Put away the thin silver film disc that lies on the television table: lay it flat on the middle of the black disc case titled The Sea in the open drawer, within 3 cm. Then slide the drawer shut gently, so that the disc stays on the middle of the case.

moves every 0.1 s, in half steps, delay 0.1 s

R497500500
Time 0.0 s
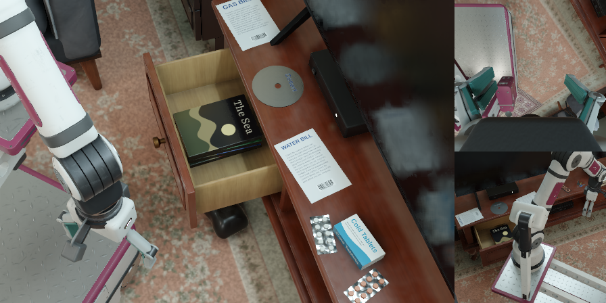C558 R456745358499600500589501454120e415625408

R502504509
R508510522500504500500
R519518544500506500500
R531524571500510500500
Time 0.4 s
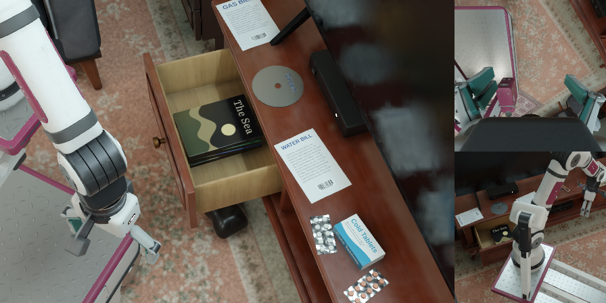C558 R457746362499600500588501452120e416625409

R539530588502512499500
R542534595500512497500
R542534595499514498500
R545532599500514500500
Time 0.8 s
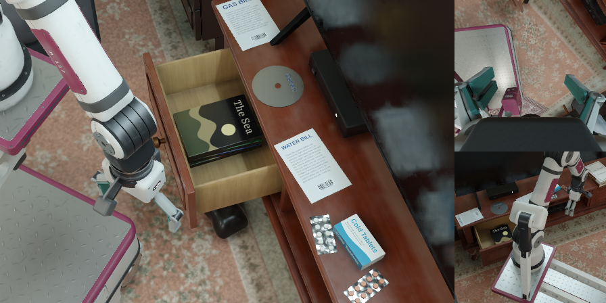C558 R466753381500600500583500445120e421624415

R544532597502512499500
R542534598502512499500
R541534597502514499500
R542534598502514499500
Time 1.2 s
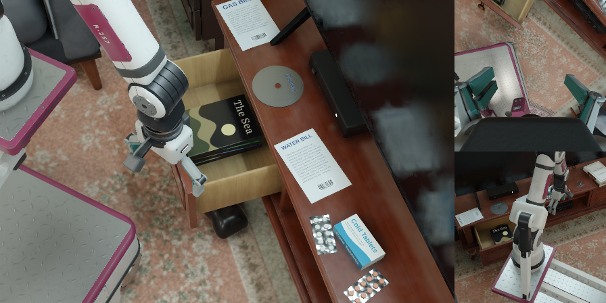C558 R475760402499600500577500437120e430626423

R544534597502512499500
R544532597502512499500
R542534598502512499500
R541532597502514499500
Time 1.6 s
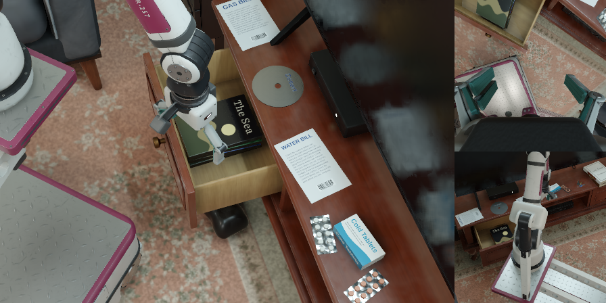C558 R485767423500600500571500429120e441629433

R542532598502514499500
R544534597500512500500
R542534595500512500500
R542532598502512499500
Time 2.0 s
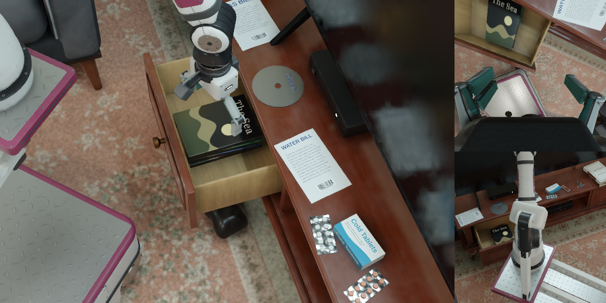C558 R494774444499600500563500422120e451635447

R544534597502512499500
R544536594502510499500
R545540593502512499500
R550542589502512499500
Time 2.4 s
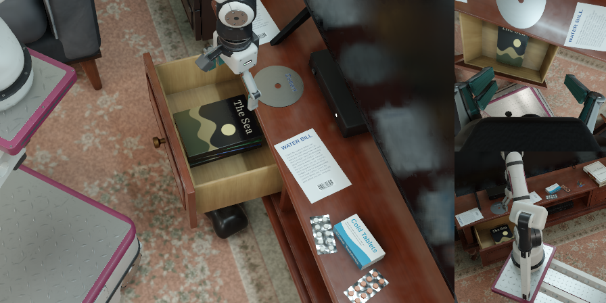C558 R504782465499600500556500417120e459644461

R555548582502512499500
R558552574500514497500
R556554563500516497500
R550550546502514499500
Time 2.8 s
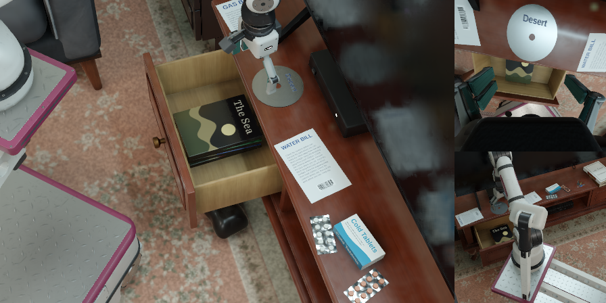C558 R517792482500600500547500412120e466657474

R538538526502510499500
R523524512
R510510502500502497500
hold
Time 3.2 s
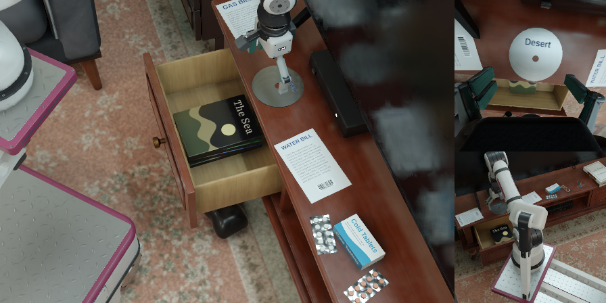C558 R524800488500600500541500409120e470669480

R500500497
hold
hold
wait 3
R497500500
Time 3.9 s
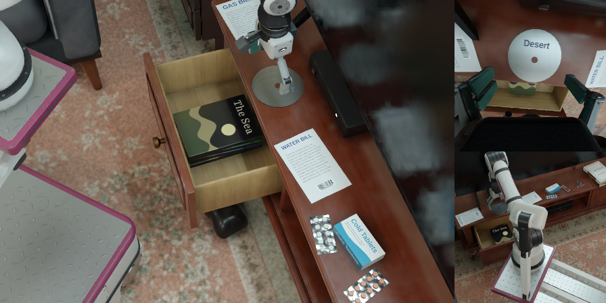C558 R524800488500600500541500409120e471669480

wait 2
R499500498500500500465
R504506499
R511516501
R521530500500502500500
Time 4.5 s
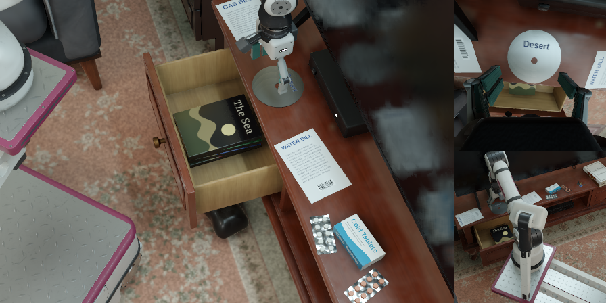C558 R525801488500600500541500409090e471670480

R530538498
R526536499
R516528500
R506522500
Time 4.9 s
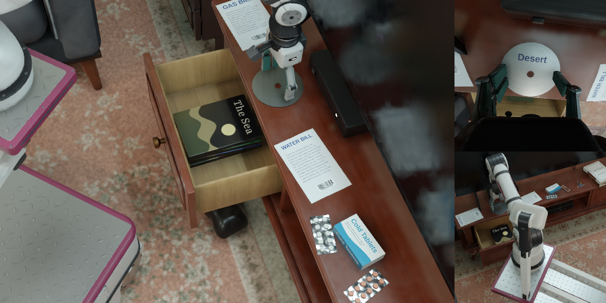C558 R530808488500600500540500408085e475679480

R499518498
R493508498
R486508496
R474508491
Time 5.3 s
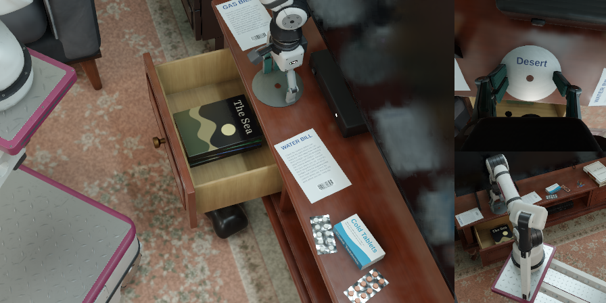C558 R531810488500600500540500408085e476681479

R460508487
R454508484
R454508487
R453508485
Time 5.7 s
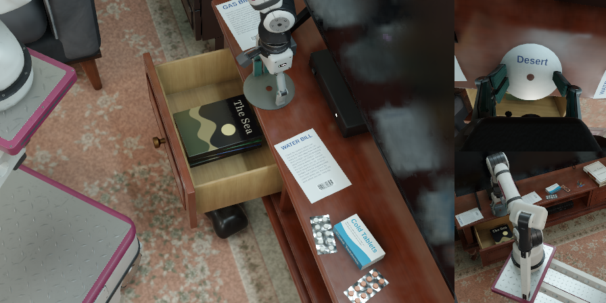C558 R524810485501600500540500408085e474677479

R457508487
R467508489500500503500
R475506495
R478500495
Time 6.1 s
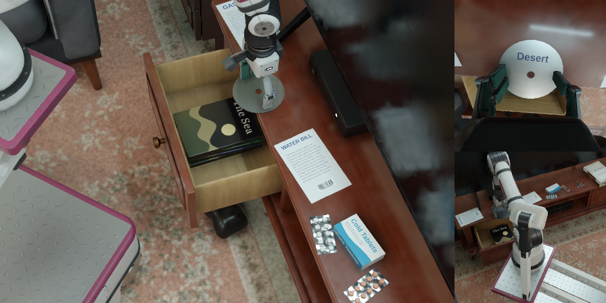C558 R517810483500600500540500408085e473673477

R476494494500500500535
R464494486
R452500483
R460504487
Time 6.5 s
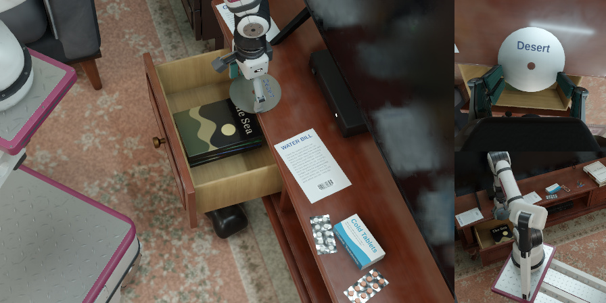C558 R511810481500600500540500408108e472670477

R475504492
R488500495
hold
hold
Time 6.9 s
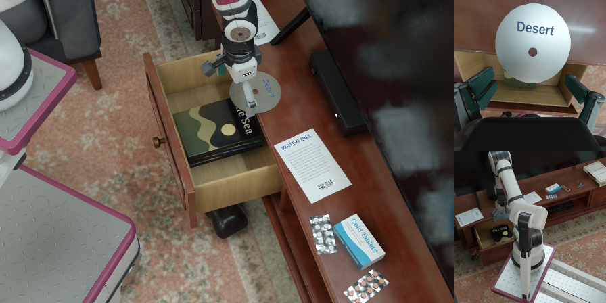C558 R506810479500600500540500408120e472668475

hold
R502514499
R504528499
R507526502
R511516504
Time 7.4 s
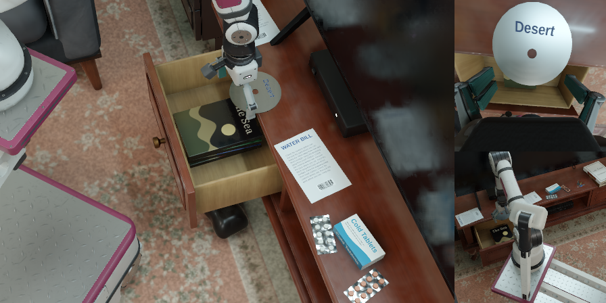C558 R506813479500600500540500408120e473671475

hold
R503502500500500500489
R500498500
hold
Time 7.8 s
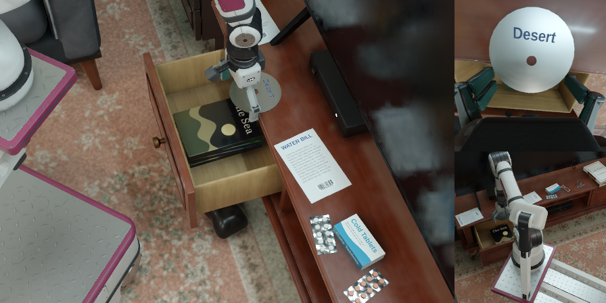C558 R508815480500600500540500408119e474673476

hold
hold
R497498500500500500497
hold
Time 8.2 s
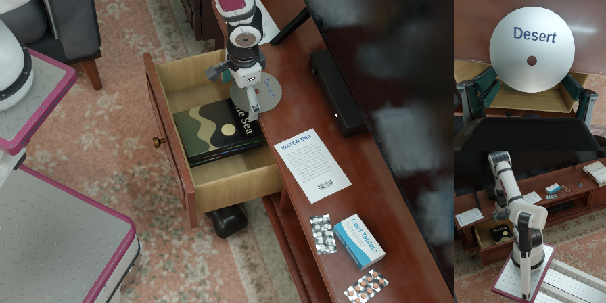C558 R508815480500600500540500408111e474673476

R500500500
hold
hold
R492488497
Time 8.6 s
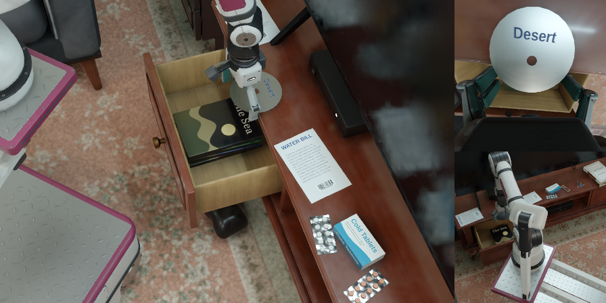C558 R508815480500600500540500408111e474673476

R482476497
R456478498
R429488497
R412498496
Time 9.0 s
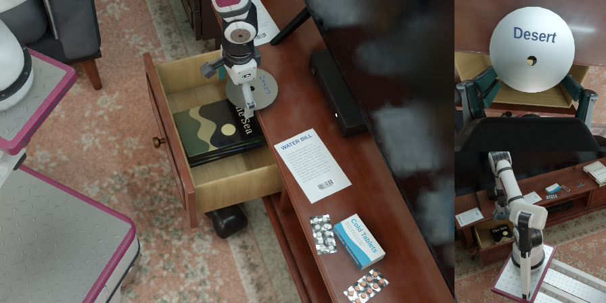C558 R504811480500600500540500408111e472669475

R408510497
R430544502500500503500
R462578501500500506500
R485600505498500507500
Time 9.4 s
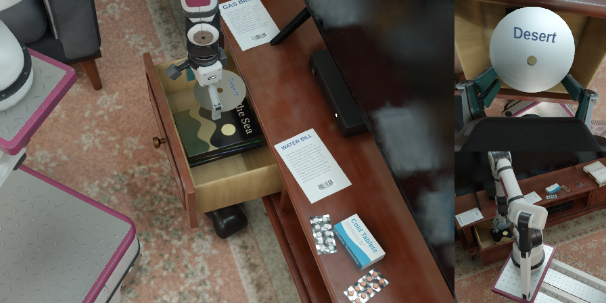C558 R486815479499600500540500408111e471668476

R500602506498500507500
R505592506500500506500
R505576503498500504500
R503548503
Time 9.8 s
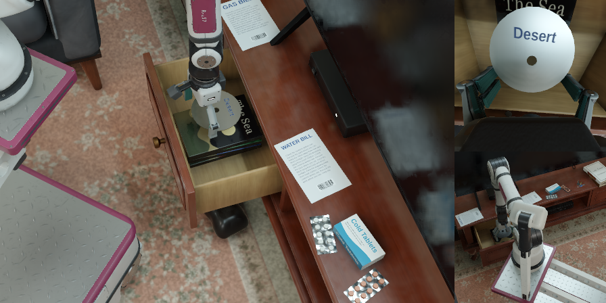C558 R485836480494600498540501408111e478688479

R501528502
hold
hold
R498500501
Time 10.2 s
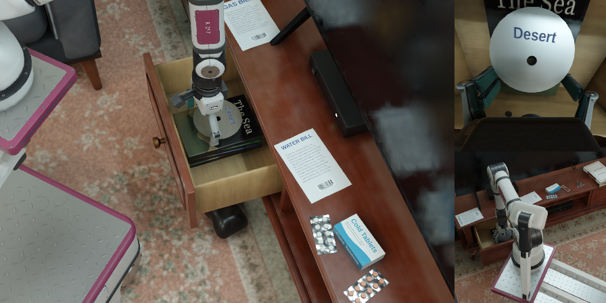C558 R486843480493600498540501408111e479696480

hold
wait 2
R499508498500500503500
R500518497498500507500
R500520497
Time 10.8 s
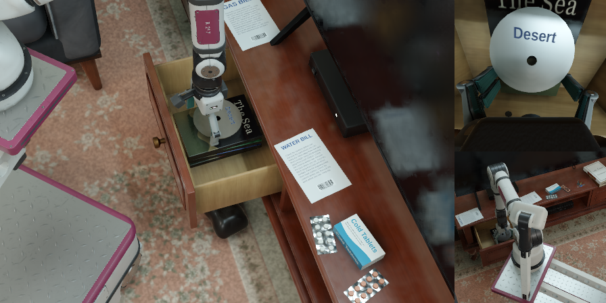C558 R486844481492600498540501408111e479696480

R500516500
R500508500
R499504498500500500509
hold
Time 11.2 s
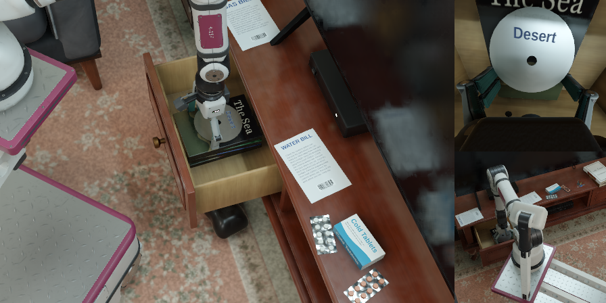C558 R486847480490599497540501408111e479700481

hold
hold
R498500501
hold
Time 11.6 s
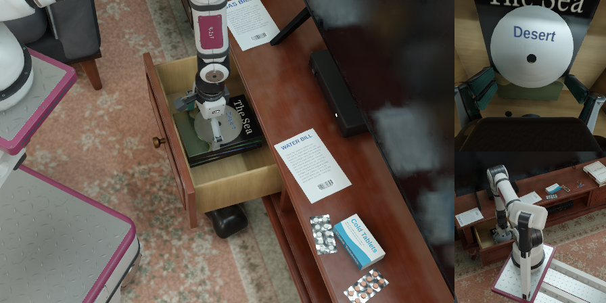C558 R486847480490599497540501408120e479700481

hold
hold
R496488498
R492472497
R489448496502500496500
